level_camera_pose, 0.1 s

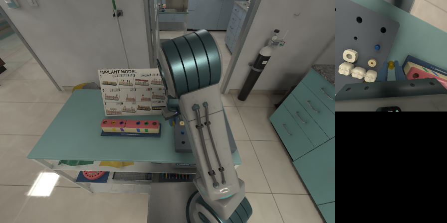R 30 614 463, 1 100 -1, -90 0 -44, 16. Base. Camera 737, 0 75 66, 100 0 0
R508654366501600499410500456016 B500500500

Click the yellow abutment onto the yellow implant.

R493654367500600499419499441000
